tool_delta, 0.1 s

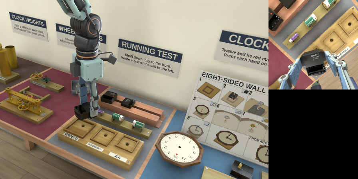R -119 455 634, 1 100 0, 59 0 -80, 67. Camera 575, 4 51 86, 100 -9 0

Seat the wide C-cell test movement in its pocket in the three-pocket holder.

R480496513500499463495
